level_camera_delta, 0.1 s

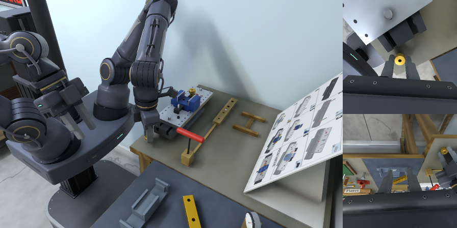R -211 388 441, 44 87 -22, 44 0 90, 30. L -67 517 565, 0 100 -1, 36 0 -93, 23. Base. Camera 547, 1 60 80, 100 -2 0

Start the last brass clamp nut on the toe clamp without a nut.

R500500500 L500493500500500500477 B500500500
